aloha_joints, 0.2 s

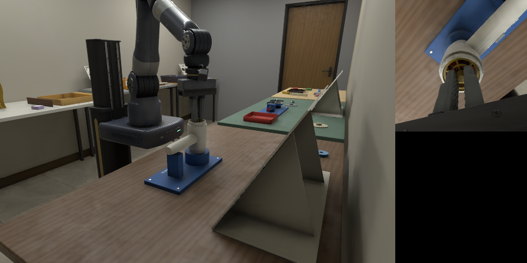R joints 24 23 99 0 59 8, 413 -153 1009, 0 0 -100, -53 -85 -1, 11. Torso joints 530. Base. Camera 783 -797 1183, -48 83 -28, 87 50 0
[0.414, 0.395, 1.722, 0.007, 1.023, 0.135, 0.10, 0.530, 0.000, 0.000, 0.000]

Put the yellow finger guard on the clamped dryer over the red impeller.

[0.414, 0.395, 1.722, 0.007, 1.024, 0.135, 0.00, 0.530, 0.000, 0.000, 0.001]
